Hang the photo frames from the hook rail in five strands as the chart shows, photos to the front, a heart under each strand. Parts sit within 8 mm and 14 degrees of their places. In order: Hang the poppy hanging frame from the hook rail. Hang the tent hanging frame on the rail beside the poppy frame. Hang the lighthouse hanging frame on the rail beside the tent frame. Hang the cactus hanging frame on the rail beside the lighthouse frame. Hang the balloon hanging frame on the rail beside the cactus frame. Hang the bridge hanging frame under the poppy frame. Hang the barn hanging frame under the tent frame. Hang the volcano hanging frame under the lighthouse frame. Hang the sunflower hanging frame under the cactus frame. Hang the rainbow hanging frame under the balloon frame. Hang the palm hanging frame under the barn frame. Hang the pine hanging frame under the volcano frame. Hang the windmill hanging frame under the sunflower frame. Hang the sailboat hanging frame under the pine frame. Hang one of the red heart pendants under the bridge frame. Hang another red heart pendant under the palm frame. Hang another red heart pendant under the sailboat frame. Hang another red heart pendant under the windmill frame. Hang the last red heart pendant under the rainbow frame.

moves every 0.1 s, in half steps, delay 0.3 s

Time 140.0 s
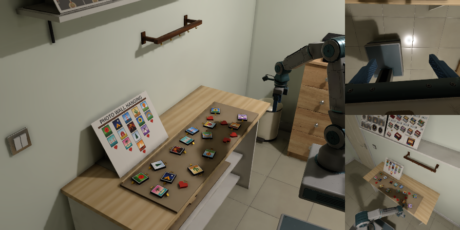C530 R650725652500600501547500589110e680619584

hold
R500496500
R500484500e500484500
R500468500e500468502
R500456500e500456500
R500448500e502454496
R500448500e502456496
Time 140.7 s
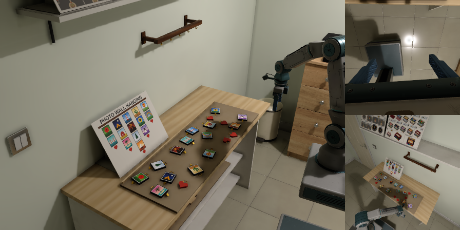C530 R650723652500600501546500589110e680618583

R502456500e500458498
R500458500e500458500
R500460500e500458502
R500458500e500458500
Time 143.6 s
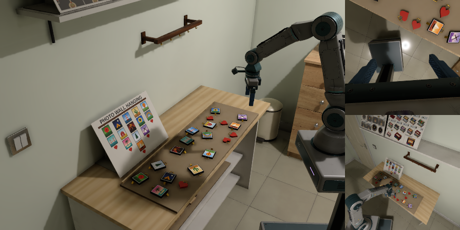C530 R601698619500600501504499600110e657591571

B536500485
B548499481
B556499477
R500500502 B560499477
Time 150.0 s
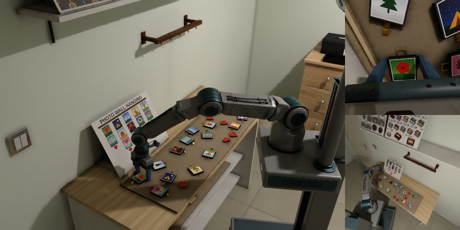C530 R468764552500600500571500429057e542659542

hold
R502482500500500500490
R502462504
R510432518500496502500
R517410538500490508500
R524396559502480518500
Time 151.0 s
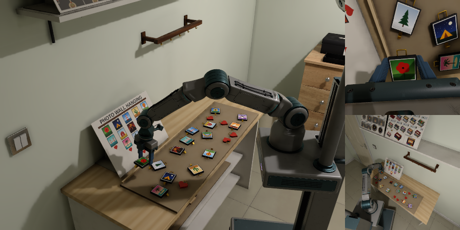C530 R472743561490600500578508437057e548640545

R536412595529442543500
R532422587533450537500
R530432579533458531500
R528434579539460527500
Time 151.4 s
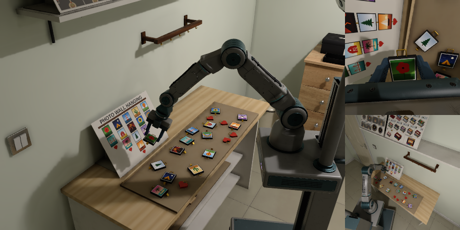C530 R479723581459591503588540474057e565615560

R532428589547458529500
R535420599557460528500
R539414607565466526500
R537414609571472522500
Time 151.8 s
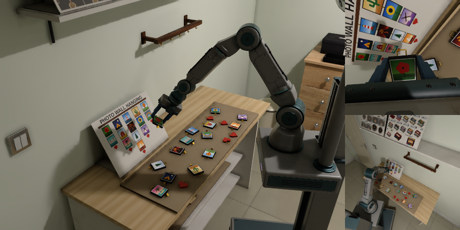C530 R486708598437577510578561516057e583603578

R537414611574478520500
R537414615576486516500
R537412613578494512500
R533410613574502508500
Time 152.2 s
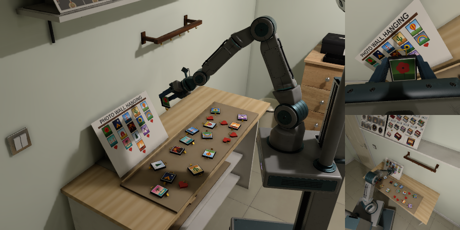C530 R494690621421556526558553562057e600597587

R529410613564508506500
R519412607548508505500
R505416596532506503500
R492432574518504502500
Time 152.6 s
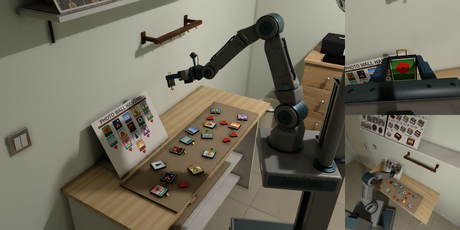C530 R501671645416529546552517584057e605594583

R483454544
R483474520
hold
R498498500
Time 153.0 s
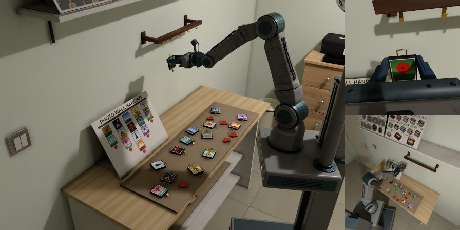C530 R502655663418517554555500584057e606594585

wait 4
R500502498
hold
hold
hold
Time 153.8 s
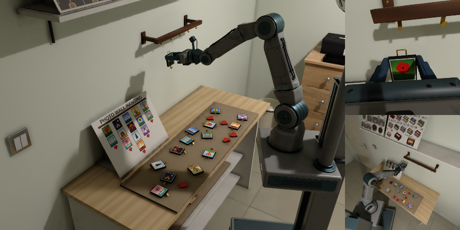C530 R500653664418517554555500583057e605595585

R490490508
R482478516
R475474519
R478474517
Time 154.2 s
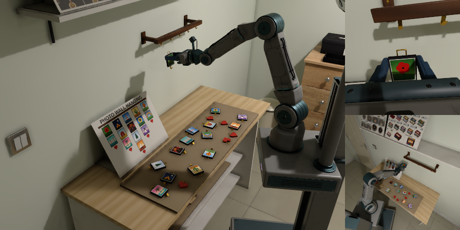C530 R500653664418517554555500583057e605595585

R486476510
R494476504
R494478504
R490480506
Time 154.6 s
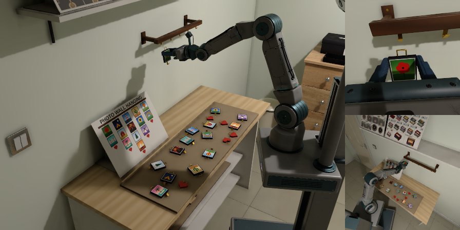C530 R495647668418517554555500583057e604596587

R486488510
R486494510
R488502508502502502500
R490508506504500504500
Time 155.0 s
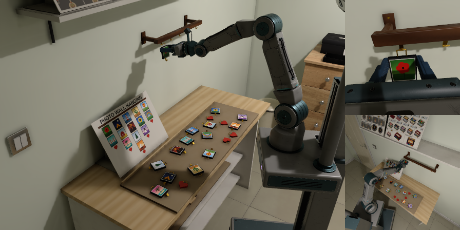C530 R493643669418517554555500583057e604596587

R492510506506500508500
R494508506508500514500
R494508504510500516500
R496506504510500514500
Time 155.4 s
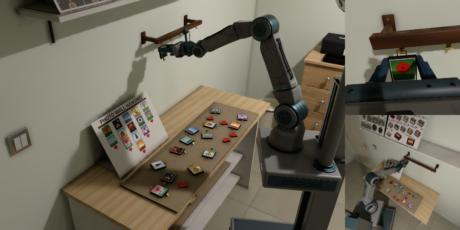C530 R491644670417514555555500583057e601597588

R498506502506500508500
R498504502
hold
hold
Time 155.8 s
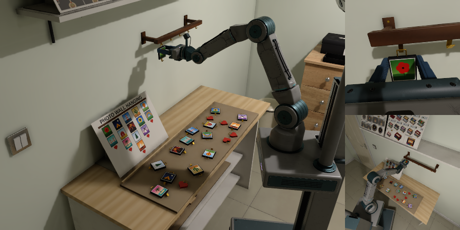C530 R490645671417502555555500583057e598599591

R498504502500500498514
hold
hold
R500498500
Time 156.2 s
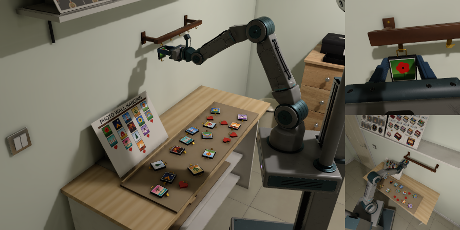C530 R490645671417501555555500583057e597600591

R508498494
R520500485
R535510463498500500500
R546526435494498498500
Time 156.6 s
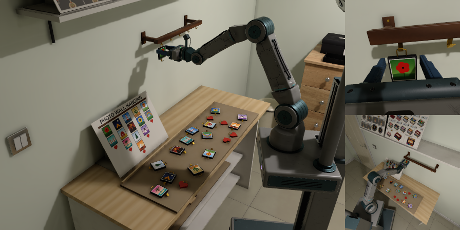C530 R490646671417502555555500583071e597600591

R542548409484496494500
R531568393470492487500
R519586386453488479500
R513594384437488472500
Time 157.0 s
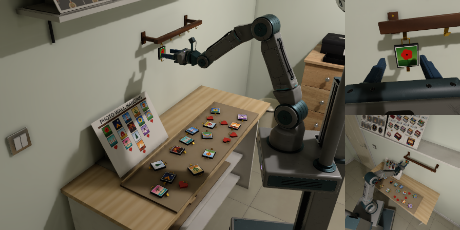C530 R498649661416504554555502584071e602596587

R509598386425494470500
R505600386423504468500
R503602388425514464500
R503600388429522462500
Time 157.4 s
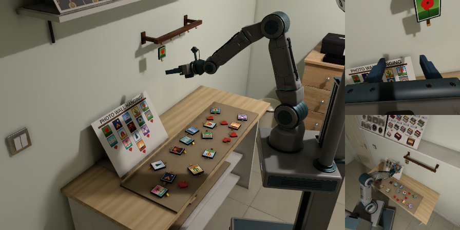C530 R502668637416536540550525583071e609592579

R503596392437528464500
R501594396447532465500
R501592400455536463500e427522478
R501594402461542461500e419528474
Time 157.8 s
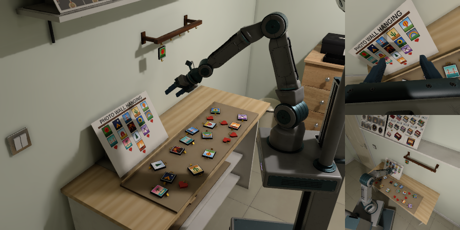C530 R503689614433571521569549554071e608592580

R501596402467546461500
R499598400471546463500
R499598402477546463500
R498600406483546466500
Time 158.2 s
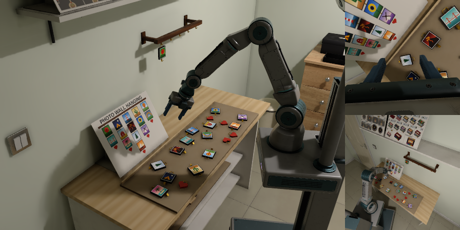C530 R503709593460591509591538516071e594597576

R496600408487544470500
R494602412491538476500
R494604422494528482500
R494602434496518488500e435574468
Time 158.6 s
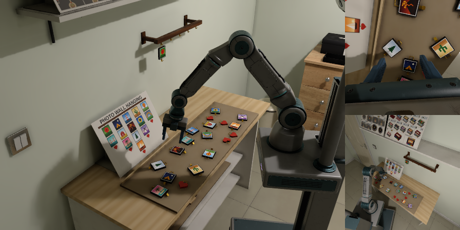C530 R502730572487599503597513479071e574608567

R493592452498510494500e449566479
R495566476
R498540492
R500516500
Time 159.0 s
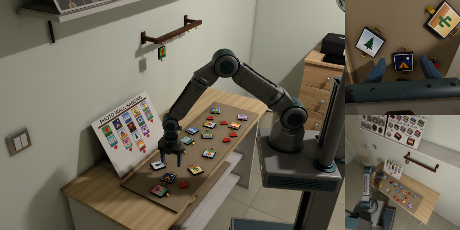C530 R501752556500600500592500461071e558623558

hold
hold
hold
hold
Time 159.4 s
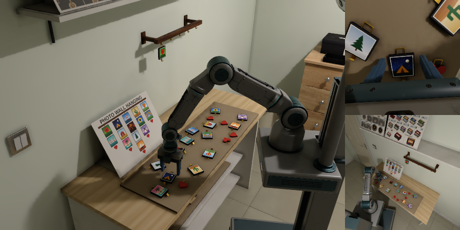C530 R500760554500600500592500461071e552631556

R496508496
R494516494
R496522496
R500522500
R500514502
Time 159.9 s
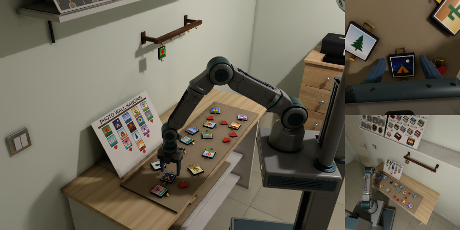C530 R500761554500600500592500461071e552631556

hold
hold
R500500500500500500478
hold
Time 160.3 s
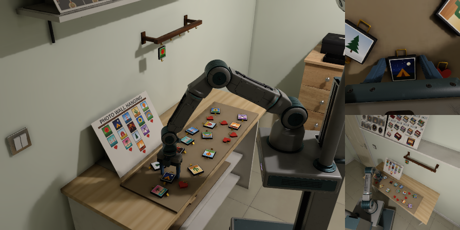C530 R499764553500600500592500461071e550634556

hold
hold
hold
hold
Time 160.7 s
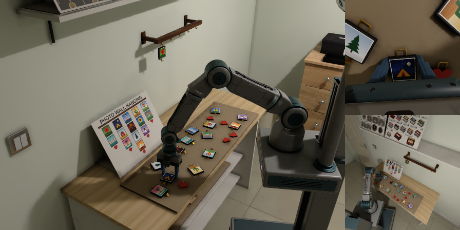C530 R499764553500600500592500461057e550634556

R500484500
R502464504
R505434520500498502500
R509412540500494506500
R510400564502488514500
R514402582505480520500
